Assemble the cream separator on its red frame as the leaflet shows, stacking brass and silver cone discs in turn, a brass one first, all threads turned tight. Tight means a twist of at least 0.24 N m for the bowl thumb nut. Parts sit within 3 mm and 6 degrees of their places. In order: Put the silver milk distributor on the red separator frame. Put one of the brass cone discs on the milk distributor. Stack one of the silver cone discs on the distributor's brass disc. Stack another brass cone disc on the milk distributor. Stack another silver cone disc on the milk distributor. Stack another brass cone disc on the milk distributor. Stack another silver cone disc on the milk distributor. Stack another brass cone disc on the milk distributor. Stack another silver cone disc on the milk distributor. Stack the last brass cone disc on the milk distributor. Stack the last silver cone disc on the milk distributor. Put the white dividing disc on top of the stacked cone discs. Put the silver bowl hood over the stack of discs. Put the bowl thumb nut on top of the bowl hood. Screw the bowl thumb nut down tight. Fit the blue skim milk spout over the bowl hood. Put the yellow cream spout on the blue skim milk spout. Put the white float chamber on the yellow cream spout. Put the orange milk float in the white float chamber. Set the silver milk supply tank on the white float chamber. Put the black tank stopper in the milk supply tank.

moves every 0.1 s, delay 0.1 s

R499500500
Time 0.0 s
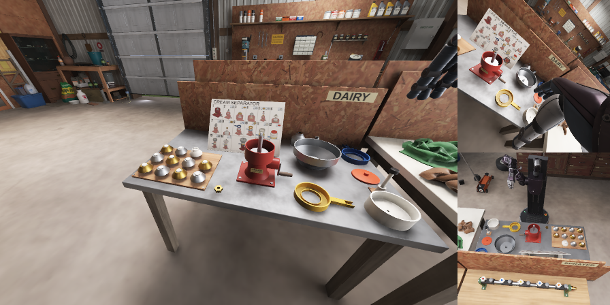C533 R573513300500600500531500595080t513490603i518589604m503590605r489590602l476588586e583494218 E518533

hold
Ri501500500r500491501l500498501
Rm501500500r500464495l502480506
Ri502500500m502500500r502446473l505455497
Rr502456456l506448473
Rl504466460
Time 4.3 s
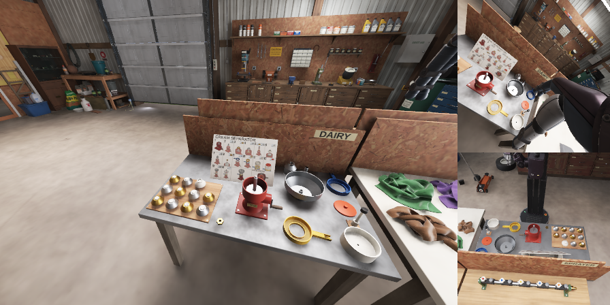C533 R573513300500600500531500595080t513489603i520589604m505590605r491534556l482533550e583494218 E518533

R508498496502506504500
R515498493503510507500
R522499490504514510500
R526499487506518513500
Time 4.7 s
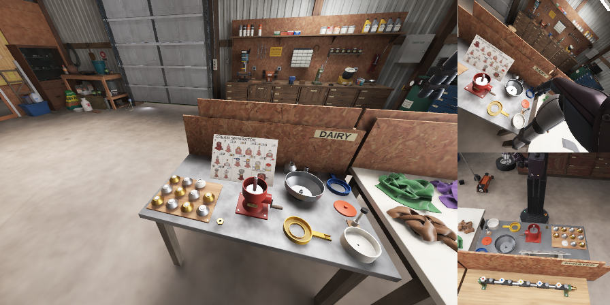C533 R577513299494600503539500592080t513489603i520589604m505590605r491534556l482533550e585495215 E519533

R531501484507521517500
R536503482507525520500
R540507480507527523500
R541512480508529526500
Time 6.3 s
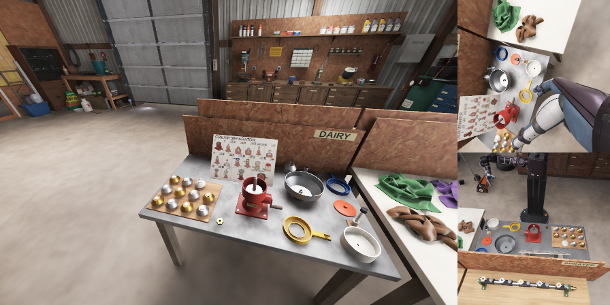C533 R619566294438531572548587504080t513489603i520589604m505590605r491534556l482533550e616555199 E518533

R468535533499480486500e505526536
R465529533499479484500e504508533
R463523530500478481500e503491532
R463520527500477479500
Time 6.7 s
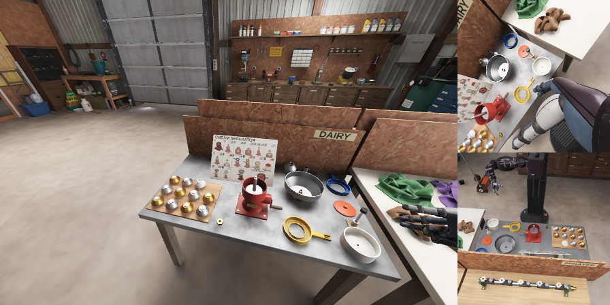C533 R605582306427545551561577519080t513489603i520589604m505590605r491534556l482533550e619565214 E518533

R465516524500477479500
R469514521500477478500e498490532
R472510518501478477500
R477506514501480477500
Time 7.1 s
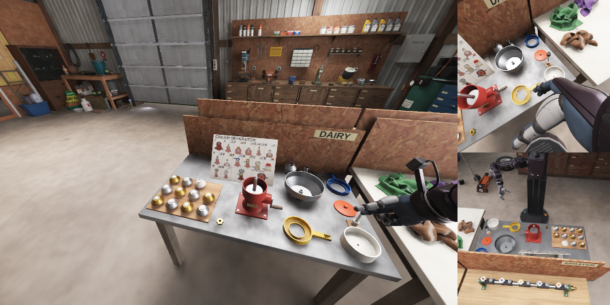C533 R591591316432568526572555543080t513489603i520589604m505590605r491534556l482533550e618563230 E518533

R481505511500481477500
R487503509500482477500
R492502507500483478500
R496500505500485479500
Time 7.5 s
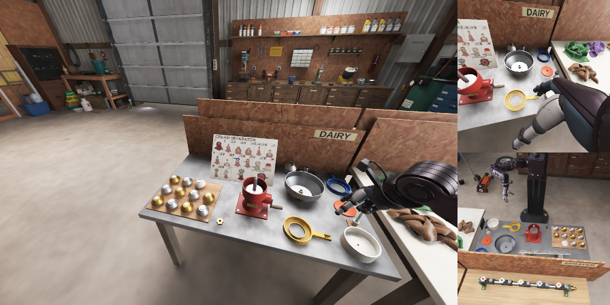C533 R584594322458590508570527567080t513489603i520589604m505590605r491534556l482533550e615560242 E518533

R498498503499488481500
R501497502499490482500e496461505
R503496501499491484500e487416500
R504495500500493486500e486432500
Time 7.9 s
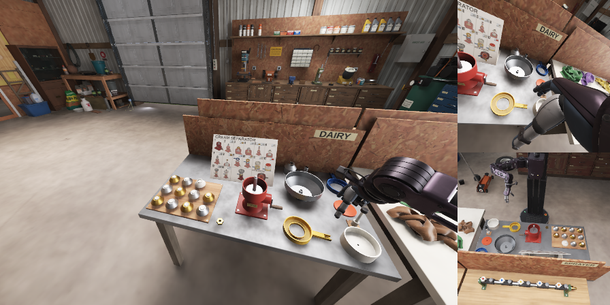C533 R584594323480598502562511577080t513489603i520589604m505590605r491534556l482533550e614553246 E518533

R507495498499495488500e489462500
R506496499499496491500e495485500
R504498500499497494500e498494500
Re498496501
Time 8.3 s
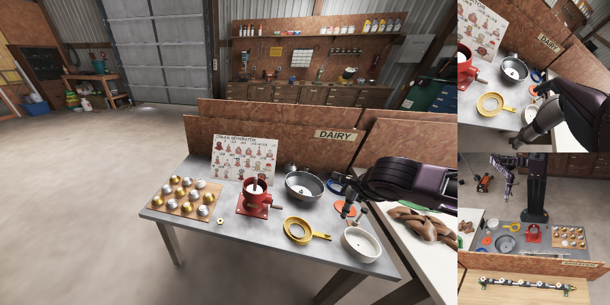C533 R587592323497600500556501583080t513489603i520589604m505590605r491534556l482533550e610534246 E519533

hold
hold
hold
R499500499
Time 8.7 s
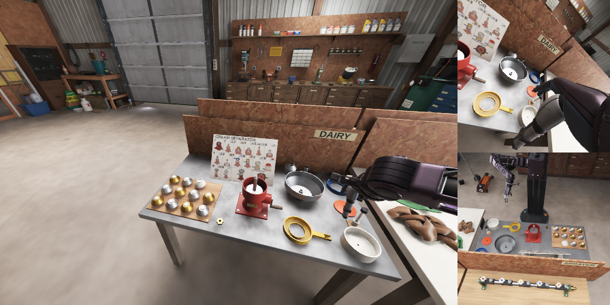C533 R588592323500600500555500583080t513489603i520589604m505590605r491534556l482533550e609533246 E518533

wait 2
R497499499
hold
R498499499
hold
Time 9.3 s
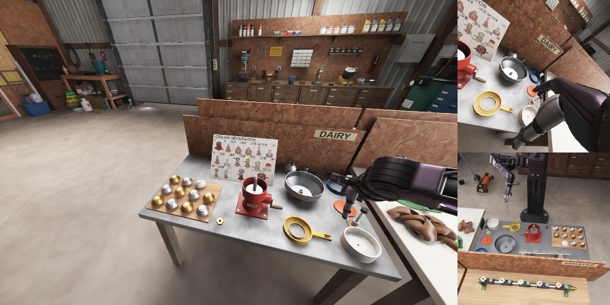C533 R587592323500600500555500583080t513489603i520589604m505590605r491534556l482533550e609533246 E518533

hold
B501500500
B506499501
B514498502
R500501502 B522496502
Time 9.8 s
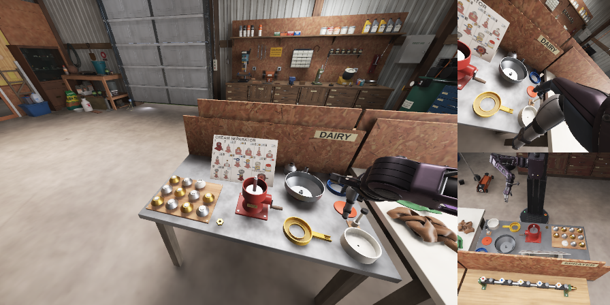C533 R587592323500600500555500583080t513489603i520589604m505590605r491534556l482533550e609533246 E519533

B531495503
B539494504
B546493505
B551492506
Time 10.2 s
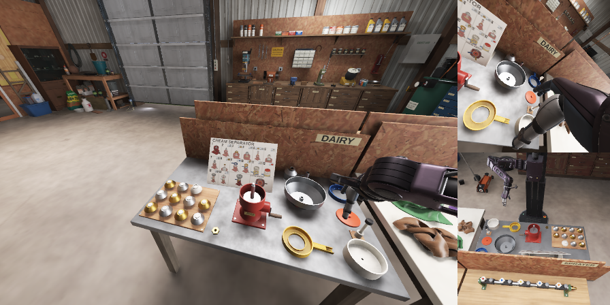C533 R587592323500600500555500583080t513489603i520589604m505590605r491534556l482533550e608533244 E519533

B556492506
B560491507
B564491507
B566490507
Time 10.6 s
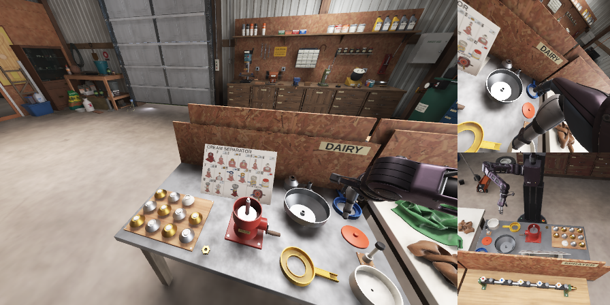C533 R587592323500600500555500583080t513489603i520589604m505590605r491534556l482533550e608533243 E519533

B565490507
B564490508
B563491507
B560491506
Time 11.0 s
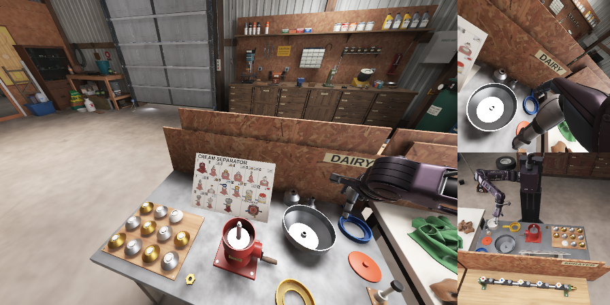C533 R587592323499600500555500583080t513489603i520589604m505590605r491534556l482533550e607533243 E518533

B556492506
B550492506
B545493505
B538494504
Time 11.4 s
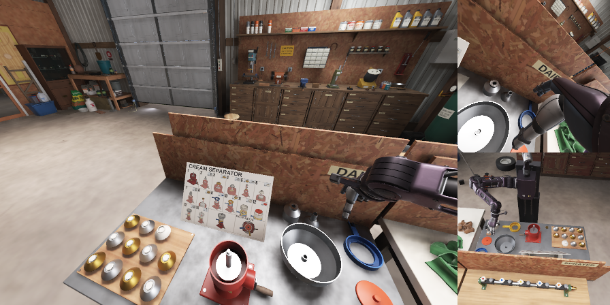C533 R587592323500600500555501583080t513489603i520589604m505590605r491534556l482533550e608533243 E518533

B530496503
B521497503
B513498502
hold
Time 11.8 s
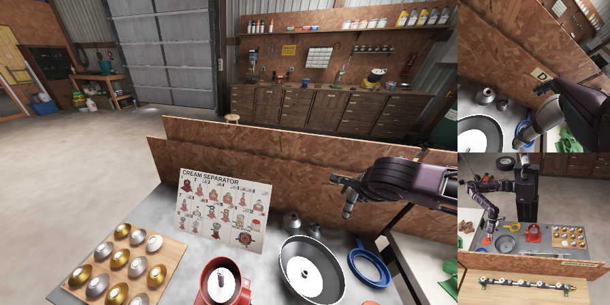C533 R587592322499600500555501584080t513489603i520589604m505590605r491534556l482533550e609533244 E518533

hold
hold
hold
hold
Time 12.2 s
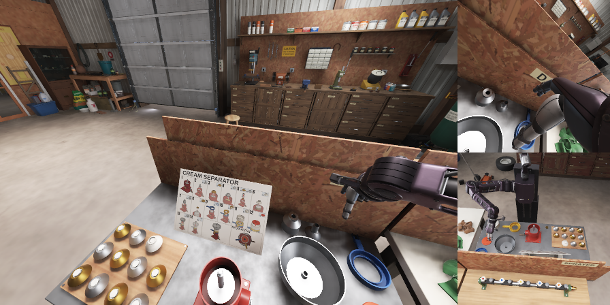C533 R587592323500600500555500583080t513489603i520589604m505590605r491534556l482533550e609533246 E518533

E497501
E479510
E448525
E415541
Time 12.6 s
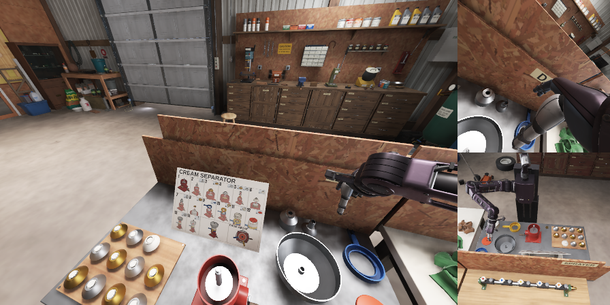C534 R583592327500600500551500586080t513489603i520589604m505590605r491534556l482533550e608533251 E516534

E393551
E390552
E407544
E440529
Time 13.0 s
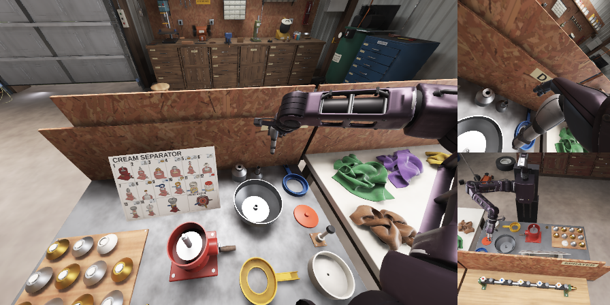C546 R533587353500600500510500599080t513489603i520589604m505590605r491534556l482533550e588528295 E491546

hold
hold
hold
hold
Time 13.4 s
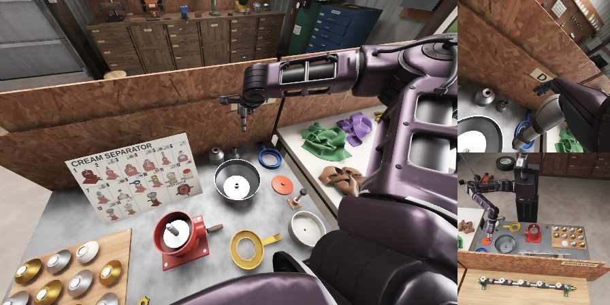C550 R514585357500600500495500600080t513489603i520589604m505590605r491534556l482533550e577526308 E482550

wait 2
R498509509500502500500t500504501i500495501m500495500
R497520519500503500500t500512501i500485501m500488500
R496532528500504500500t500511501m500488500
R495540532501506500500t500513500i500489500m500488500
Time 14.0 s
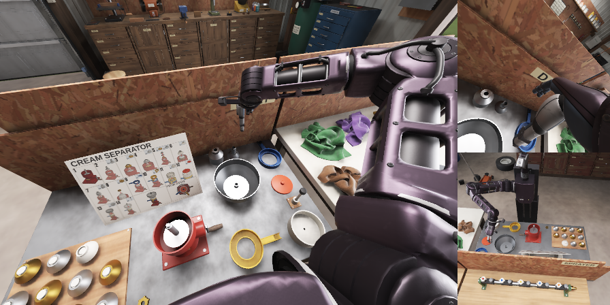C550 R513589362500600499497501600077t513494604i520583606m505585605r491534556l482533550e574528311 E482550

R495544531501506500500t500504500i500499500m500498500e478530518
R495546528501506500500t500518499i500492500m500491499r500500498l501500499
R496549525501506500500t500506500i500498500m500498500r500500499l501500500
R497551522501506500500t501520498i499490500m500490499r500500498l500500499
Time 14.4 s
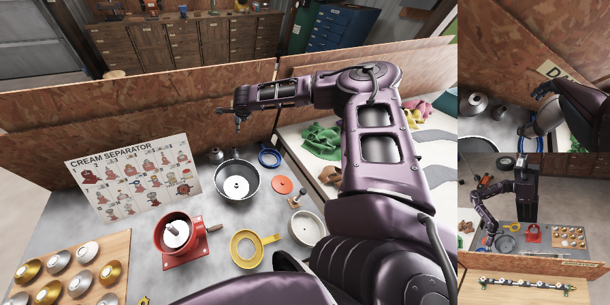C550 R511608375500600499506501600054t513506605i520573606m505575605r491534556l482533550e564540318 E482550

R497552518501506500500t500495500i500501500m500499500r500500501l500500501
R498551515501506500500e475533506
R498551510501506500500r500500501e474533504
R498548506502506500500
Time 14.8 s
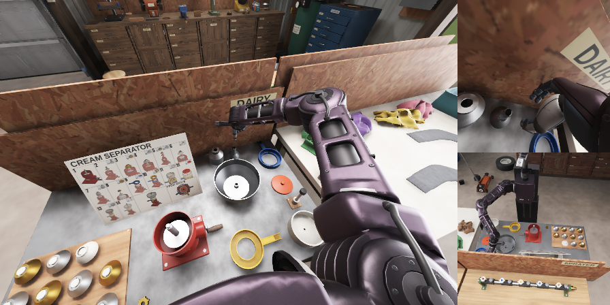C550 R510630383500600499514501599043t513513604i520569606m505569605r491534555l482533550e554554322 E482550

R499538503501505500500
R500525501501503500500
R499511499
R499503499
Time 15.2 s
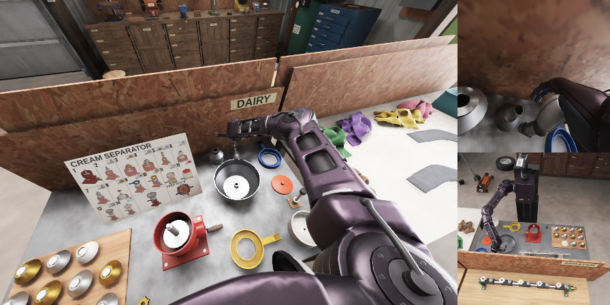C550 R510647385500600499521501598049t513508604i520570606m505570605r492534556l482533550e546566322 E482550

hold
hold
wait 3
R499498499
hold
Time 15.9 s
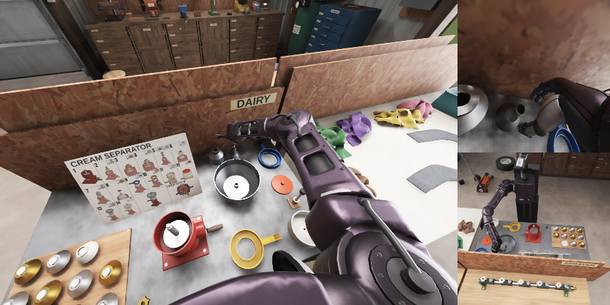C550 R510648385500600500521500598049t513508604i520570606m505570605r492534556l482533550e545567322 E482550

hold
R500499499
hold
R499504501
R497512504
R496518504
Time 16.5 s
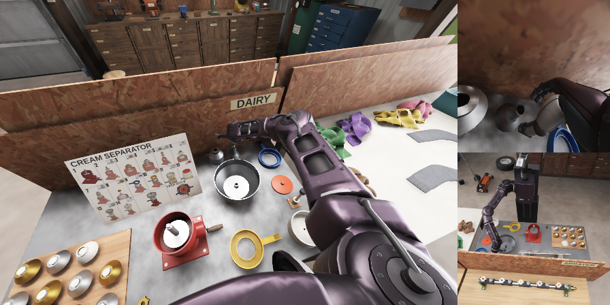C550 R509649386500600500521500598049t513508604i520570606m505570605r492534556l482533550e543569321 E482550

R498521502
R499519500
R499515499
R500509499
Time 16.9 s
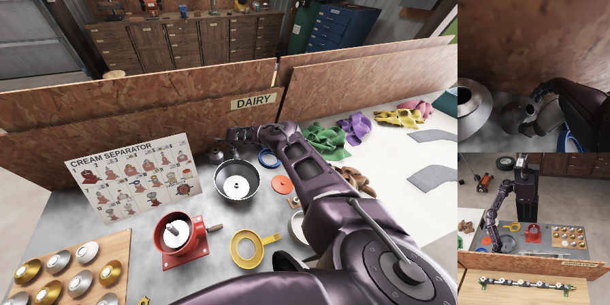C550 R509657387500600500521500598049t513508604i520570606m505570605r492534556l482533550e539575320 E482550

hold
hold
R499499499
Rt500513500i500489500m500488500
hold
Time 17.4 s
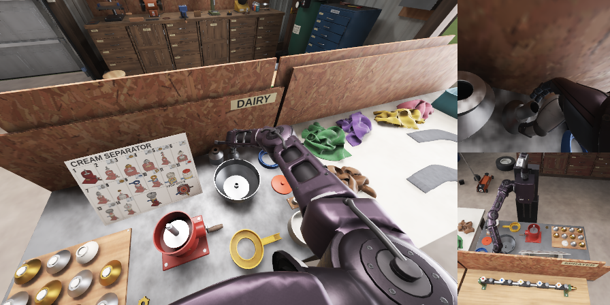C550 R509659387500600500521500598049t513508604i520570606m505570605r492534556l482533550e538577319 E482550

Rt500512500i500488500m500488500
Rt500510500m500495500
Rt500503500i500494500m500496500
Rt500504500i500495500m500496500
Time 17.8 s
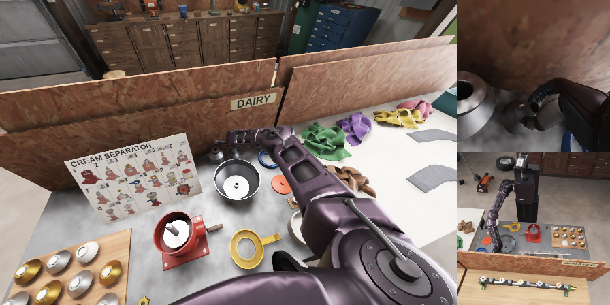C550 R509659387500600500521500598023t513522605i520557606m505557605r492534556l482533550e538577319 E482550

Rt500503499i500496499m500498500l500500499
Rt501510497i499495498m500497498r500500498l500500498
Rt501515495i499493497m500495497
Rm500495498r500500497l501500498
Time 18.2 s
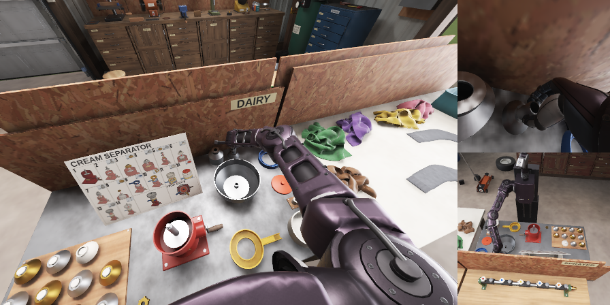C550 R509659387500600500521500598019t513523604i520555605m505555605r492534555l482533549e538577319 E482550

Rt501514496i499491498m500493498l501500498
Rr500500498
Rr500500498l500500498
Rt502514496r500500498l500500498
hold
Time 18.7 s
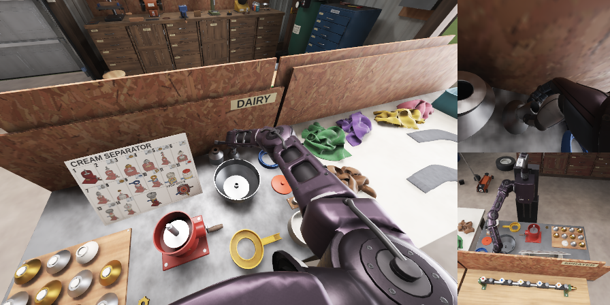C550 R509659387500600500521500598018t512524604i520555606m506555605r492534551l482533546e538577319 E482550

R500494499r500500498l500501498
R500485499e507486504
R500473497e513476507
R502462494r500501498l500501498e521469507
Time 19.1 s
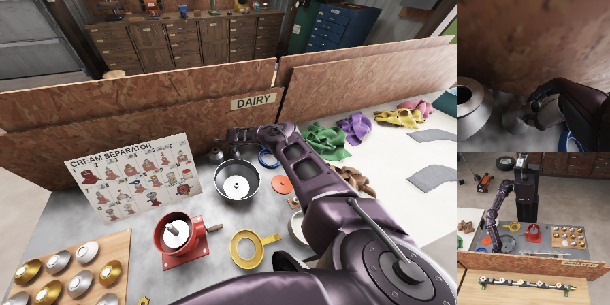C550 R509655387500600500521500598018t513524604i520555606m506555605r492534549l482534544e539575320 E482550

R505454491500499500500e528465505
R509450488500498500500e531460502
R512449485499493500500
R515451483499487500500
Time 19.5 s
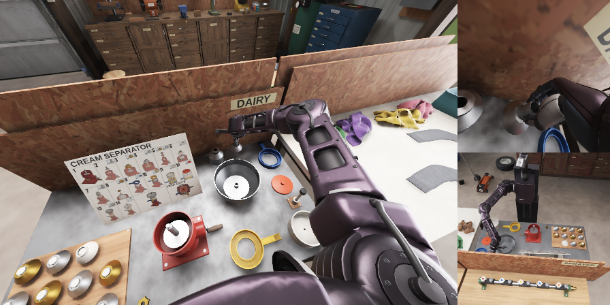C550 R512636383500600501519499598018t513524604i520555606m506555605r492534548l482535543e550560322 E482550

R519453483499483500500r500501499
R522455484499481500500e549480481
R525456486500481500500e547485478
R528457489500481500500e542483476
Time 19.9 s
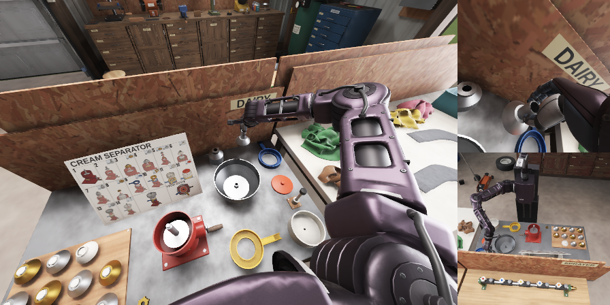C550 R520617377500600500494500600018t513524604i520555606m506555605r492535547l482535542e569547317 E482550

R531459493499481500500
R534462498499480500500
R536465504500481500500
R537470511500482500500
